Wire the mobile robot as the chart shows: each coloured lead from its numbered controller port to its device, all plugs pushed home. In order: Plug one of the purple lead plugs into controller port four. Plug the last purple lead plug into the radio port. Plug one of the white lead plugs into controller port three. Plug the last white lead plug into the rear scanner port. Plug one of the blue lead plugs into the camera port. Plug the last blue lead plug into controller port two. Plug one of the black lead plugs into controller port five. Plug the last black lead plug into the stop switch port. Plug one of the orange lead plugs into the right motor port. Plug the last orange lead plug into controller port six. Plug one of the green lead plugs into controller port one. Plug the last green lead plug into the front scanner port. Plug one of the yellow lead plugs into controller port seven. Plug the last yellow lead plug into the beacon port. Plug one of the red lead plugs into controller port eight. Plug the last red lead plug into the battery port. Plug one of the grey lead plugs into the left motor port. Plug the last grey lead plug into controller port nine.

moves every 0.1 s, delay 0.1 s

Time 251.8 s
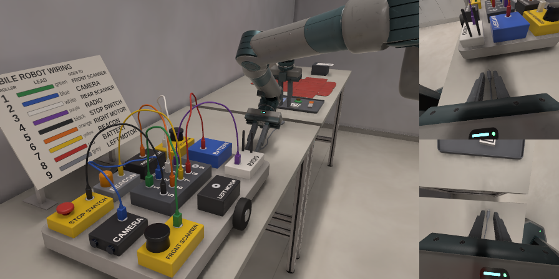C523 R589618619509598515586500448025e667533603 L541634521465562430411500545025e538541505

L498509494
L499506497
hold
hold
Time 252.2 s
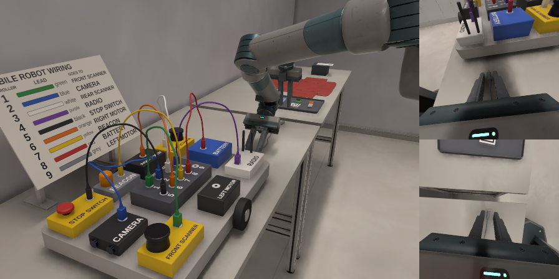C523 R590618619509598515585500448025e667533603 L539637519465561429411500545025e538544503

hold
L501500499500500500475
hold
hold
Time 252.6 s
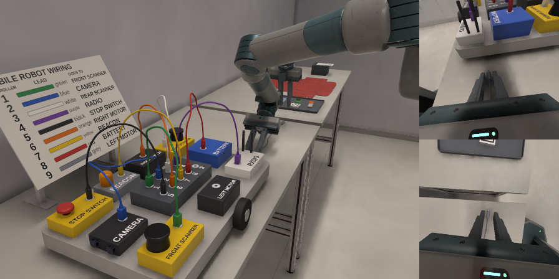C523 R590618619509598515586500448025e667533603 L539638519465561429411500545013e538544504

L500499499
R500499499501500500500 L500498499501500499500
R500500498502500499500 L500497499503500498500
R499501496504500498500 L501494500506500497500
R497503494507500496500 L501490500510500495500
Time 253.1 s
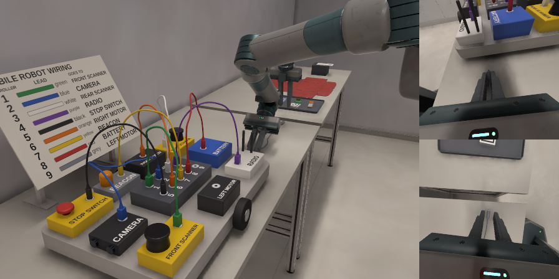C523 R589619619510598516586500448025e666533603 L539637519465563430411500545013e536542502

R496504491510500494500 L501487501514500493500e472475482
R495506489513500492500 L501486502518499491500e466473474
R494506489515500490500 L502488502520499490500e464474468
R494507489517500489500 L503490503520499489500e465478464
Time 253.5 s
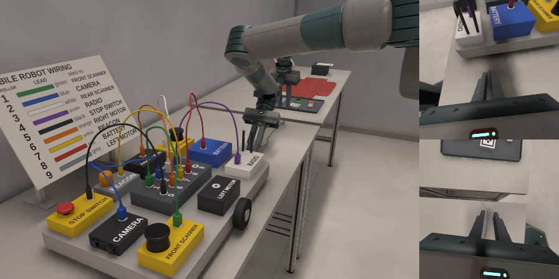C523 R588620617515596525585500448025e661534601 L540634520469574440411500545013e528536497

R494507489518500489500 L503492504520500489500
R494507489519500489500 L503493505520500489500
R494506490519500489500 L504493505521500489500
R495506490519500489500 L504494504521500489500
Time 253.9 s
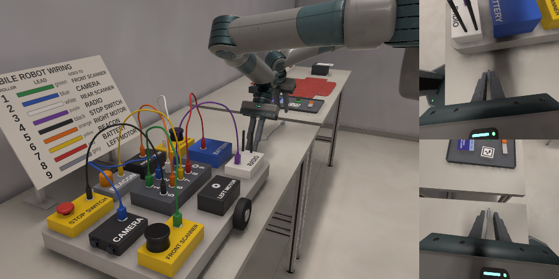C523 R586623613528585546585500448025e645537593 L541631522481591462411500545013e514528481

R495506490519500489500 L504494504521499490500
R495507489519500488500 L503494504521499490500
R495507489519500488500 L504494505521500489500
R495506489520500488500 L504494505520500489500
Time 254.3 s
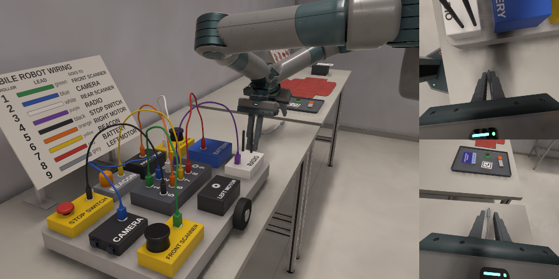C523 R584626610537571560585500448025e635541585 L541630523491598482410499544013e508527469

R495506490519499489500 L504493505520500490500e485503453
R496505491517499490500 L504494504518500491500e488503457
R497504493514499492500 L503494503515500493500
R499502495510500495500 L503496503511500494500
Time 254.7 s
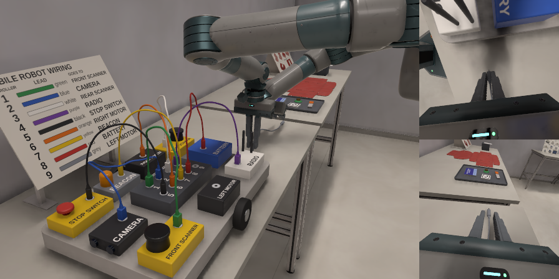C523 R582628607546548575585500448025e622551568 L542628525503600508410500544013e502528449

R499501497506500497500 L503497502507500497500
R501500498
hold
hold
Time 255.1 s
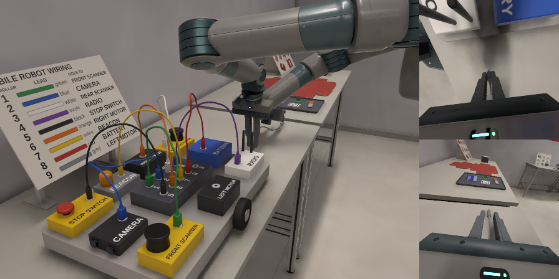C523 R581629606548541578585500448025e619554564 L543627525507599516410499544013e501529445

hold
hold
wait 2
R503499501 L502500501
hold
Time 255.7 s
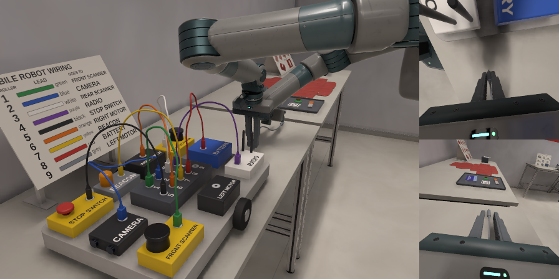C523 R581629606548541578585500448025e619554564 L543627525507598516410499544013e501529445

R503499501
hold
R502499500
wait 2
R505502506500498500500
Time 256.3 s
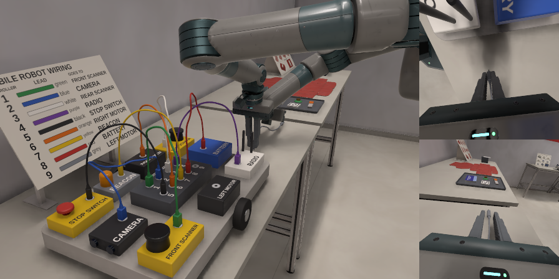C523 R582629606548541578585500448025e620554564 L543627526507598516410499544013e501529445

R509505512500496500500e506498508
R515509520500493500500
R517512524500492500500
R516515521500493500500
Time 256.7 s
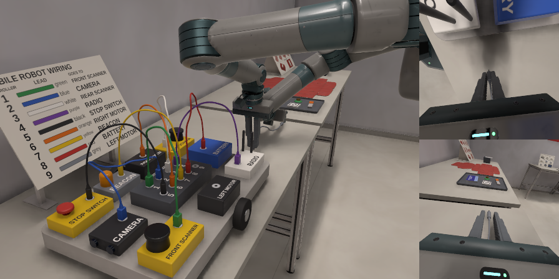C523 R583631609545541580587500451025e622553567 L543627526507598516410499544013e501529445

R511516515
R506513507
R504508503
R502504501
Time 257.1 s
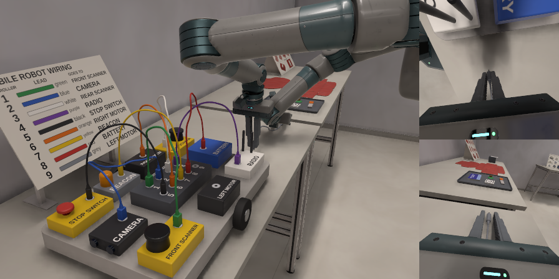C523 R587636615540540582590500457025e626555571 L543627526507599516410499544013e501529445

hold
hold
R502499500500500500475
hold
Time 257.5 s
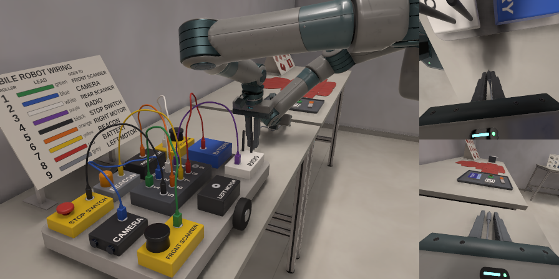C523 R588637616540540582590500457025e626556570 L543627526507598516410499544013e501529445

hold
hold
hold
R501496499498501501500 L502498500501500499500
R500493497496502502500 L502496501
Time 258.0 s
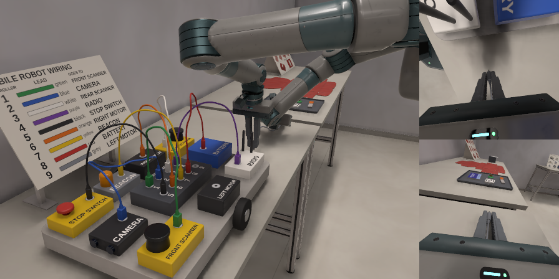C523 R588637616540540582590500457013e626556570 L543627526507598516410499544013e501529445

R499485495493505504500 L503494502502499499500
R498478493489507506500 L503491503503498498500
R497472491486510508500 L504488504505498498500
R497469491484512510500 L504485505506498497500
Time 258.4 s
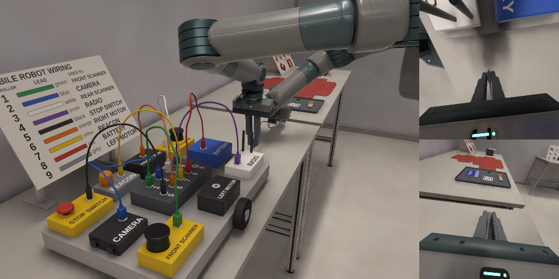C523 R587632614542550576588500452013e627551574 L543625527509598518410500543013e501529444

R497468492484514511500 L504481505506497498500
R499469495485516511500 L504478504505497497500
R500471496486517511500e510477516 L504475504505497498500
R500473497487517511500 L504474504505497498500
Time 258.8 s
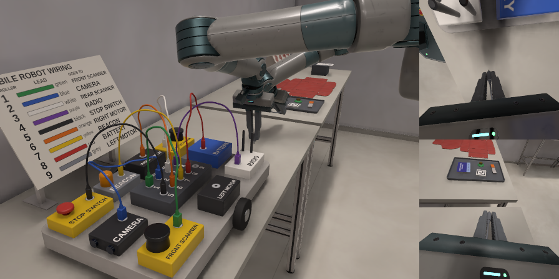C523 R586622612546567558579500438013e631542582 L544619528511596525408500540013e500527440

R500472498488517512500 L504472504505496498500
R500473498488517513500 L503472504505496498500e498488492
R501472499489517514500 L504472503505496497500
R501473498489517514500 L504472504505497498500
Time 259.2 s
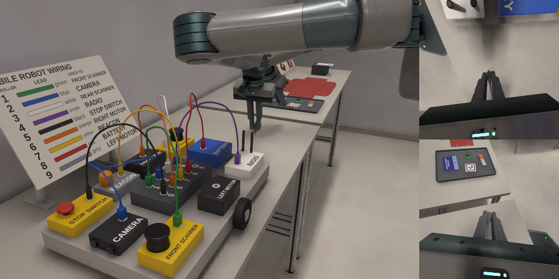C523 R585612611544582536563501422013e638533589 L545609530512594532407500536013e499523435

R501473498490517514500 L504472504505497498500
R501473498491517515500 L503472504505497498500
R501473498492517515500 L504473503505497498500
R501473498492517516500 L504472503505497498500
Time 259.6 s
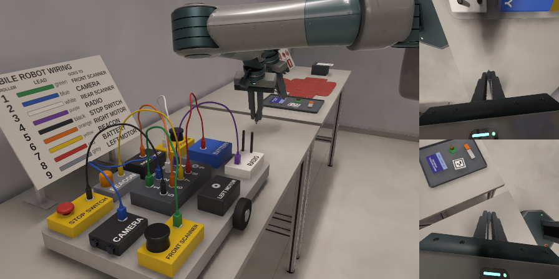C523 R585604610536591521548501412013e644530594 L545601531513592537406500533013e499521433

R501473498493518516500 L504472504505496498500
R501473498494517516500 L504472504505496498500
R501473498495517516500e532492514 L504473504505496498500
R500473497495517517500 L504472504505497499500
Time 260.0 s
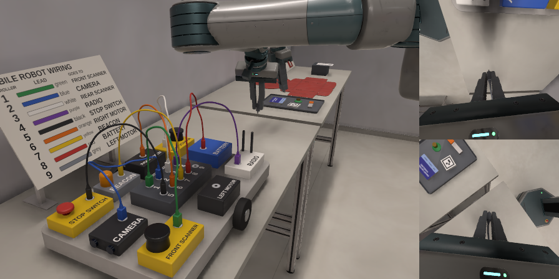C523 R585596610521597508530501405013e655528600 L546592532513589543404500529013e498518429

R500472496496518517500 L504472505505497499500
R499472494497518517500 L506472507505497499500
R497472490498518516500 L508472512505496499500e500490507
R494471486499518516500 L511473516505496499500e500490513
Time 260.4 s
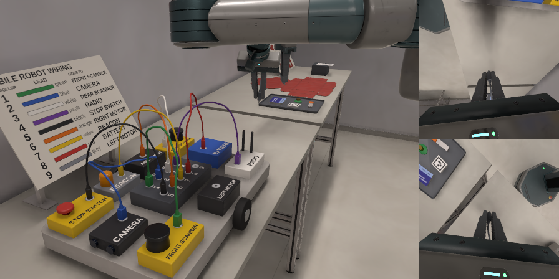C523 R584587608502600501509501400013e666526604 L547583534513587549403500525013e498516427

R492470481500519515500 L514472523505496499500e501490522
R490470478500519514500 L515473526505496499500e503491528
R489469475501520514500 L517473529505496499500
R488469475502520514500 L517473529505496499500
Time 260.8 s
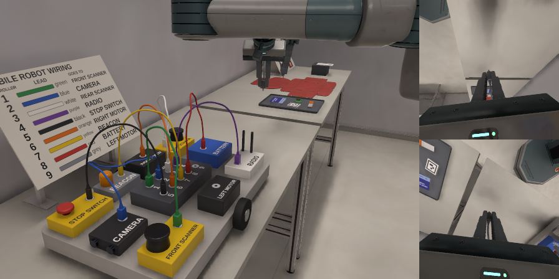C523 R581577602485599503487501401013e674525606 L552574542511584554402500520013e498512433

R488468475503520514500 L517473529505496499500
R488470474503519513500 L517472528504496499500
R489472476504518512500 L516475526504496499500
R490475478504516510500 L515477523504497500500
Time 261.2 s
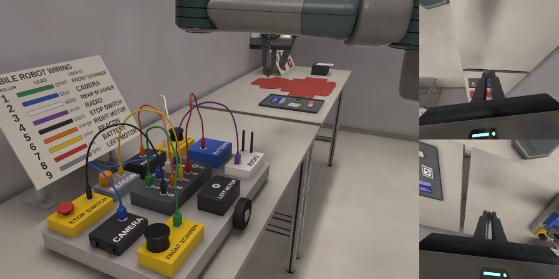C523 R576566593470595513462501408013e675523607 L557564553509580559401500515013e500508446

R493481484503512508500 L511483518503497500500
R495487489502508505500 L508488512
R498492494 L504493506
R500496496501502501500 L503496502501500500500
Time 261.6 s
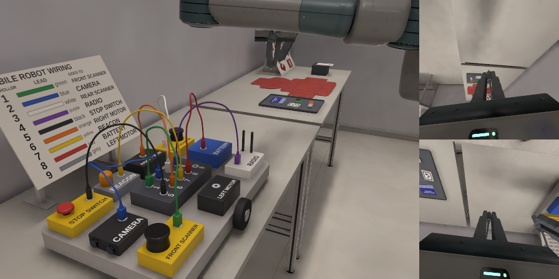C523 R574561589465592519452500413013e674522607 L560560558508579561401500512013e501507451

R501498498
hold
hold
hold
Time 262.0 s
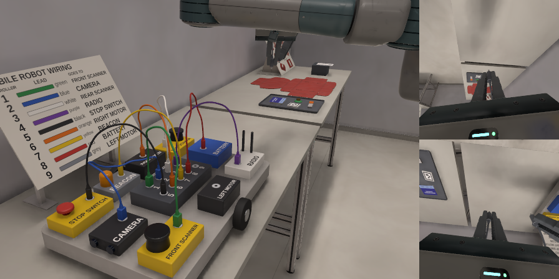C523 R574560589465591520451500413013e673522606 L560560558508579561401500512013e501507451

hold
hold
R500499499
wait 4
B500501505
B500502515
B500503526
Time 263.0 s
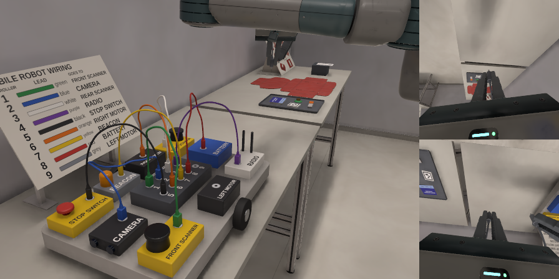C523 R573560588465591520451500413013e672522606 L560560558507579561401500512013e501507450

B500504537
B499506547
B499507556
B499508563
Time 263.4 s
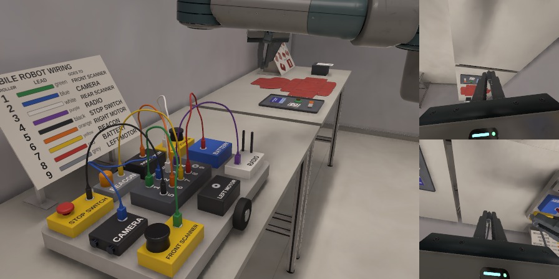C523 R558561577463591516460500408013e655522605 L548560546501579562400500502013e501507433

B499508570
B499509576
B499509580
B499510581
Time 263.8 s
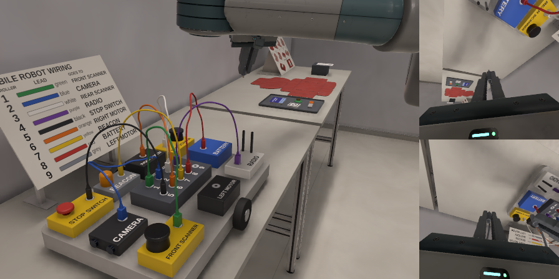C523 R533561551461592509479500402013e622522598 L529560518489579561402500482013e505507398

B499510581
B499510581
B499509579
B499509574
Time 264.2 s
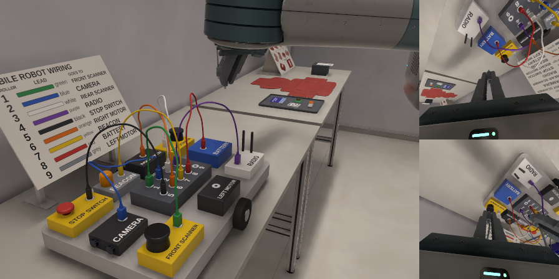C523 R508561509460592498506500400013e577522576 L513560477473579556410500456013e524507350

B499508568
B499507561
B500506552
B500505543
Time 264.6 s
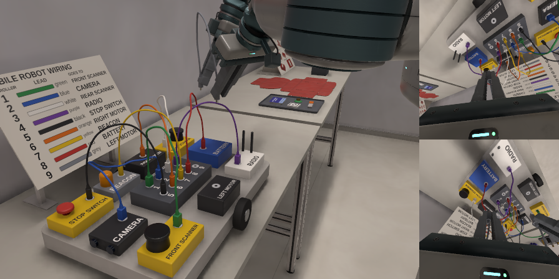C523 R497560476461592491525501403013e554522556 L509560445463578550420500440013e543507325

B500504533
B500503523
B500502511
hold
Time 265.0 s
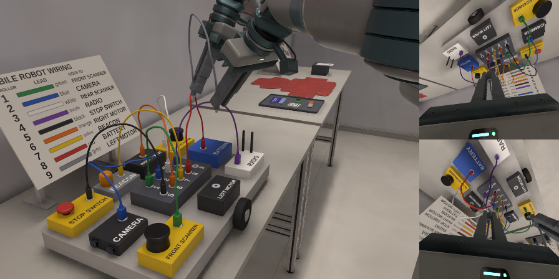C523 R494560460462592487533501406013e545522547 L508560430459578546426500433013e551507315

hold
hold
hold
hold
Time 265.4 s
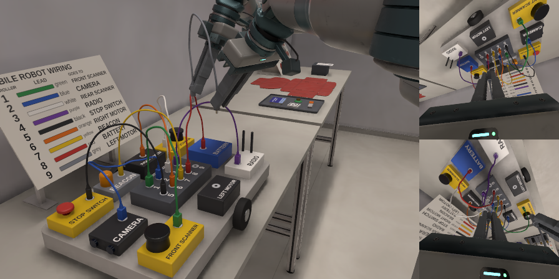C523 R494560460462591487534500406013e546522547 L509560430459579546426500433013e551507316

R501504500 L501504500
R502511501 L501511501
R502525503 L501524502
R502537504500501501500 L501536504500501500500
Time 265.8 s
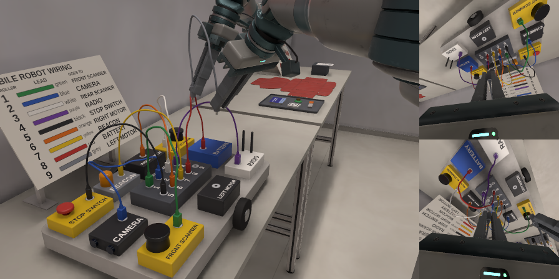C523 R494562460462592487533500406013e546523547 L508561430459579546426500433013e551507316

R502550504 L501548504
R502556504499501501500 L501555504e498538504
R502559505 L502558504e499539504
R503559505499501501500 L502557504500501501500e500537504
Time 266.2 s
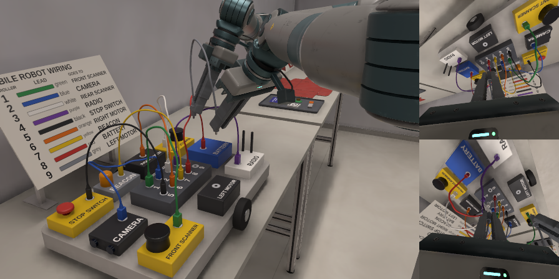C523 R494579462461591487532500405013e549535549 L508578432460579546425500434013e550521317

R503555504 L502553504
R503550502 L502548502
R501541501 L501541501
R501534500e505517498 L501534500
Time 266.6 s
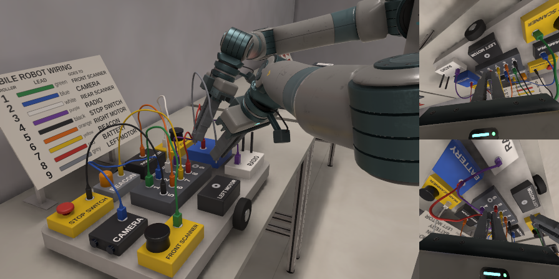C523 R495598463461591487532500405013e553545551 L508596433460579547424500435013e550532319

R501525500 L501524500
R501516500 L502516500
R502508500
L502503500
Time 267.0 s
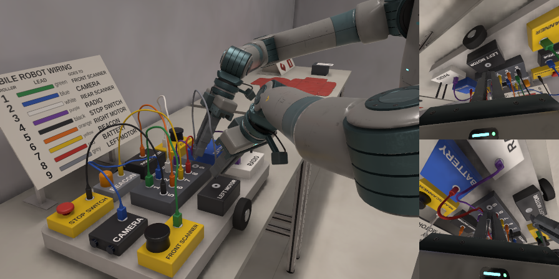C523 R495606463460591487532500405013e554548550 L508604433459578547424500435013e551536319

R501500500 L501500500
hold
hold
hold
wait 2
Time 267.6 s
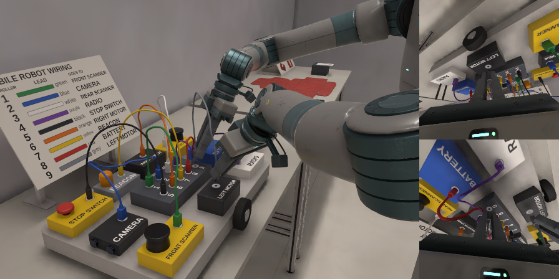C523 R495607463460591487532500405013e554549550 L508605433459578547424500435013e551537319

hold
R501498499 L501499499
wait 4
R501501500 L501500500
R501503500 L501502500
R501506500 L501505500
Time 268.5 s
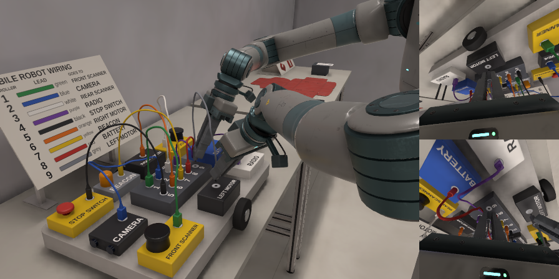C523 R495607463460591487532500405013e554549550 L508605433459578547424500435013e551537319

R500508501 L502507500501500500500
R500509501 L502508501
R501509500 L501508500
R501507500 L501507500
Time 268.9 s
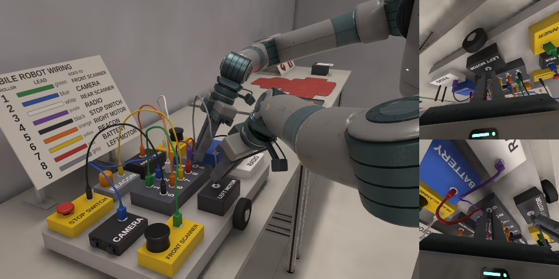C523 R495609463460591487532500405013e554550550 L508607433459578547424500435013e552539319

R501505500 L501505500
L501504500
R501503499500500500500
hold
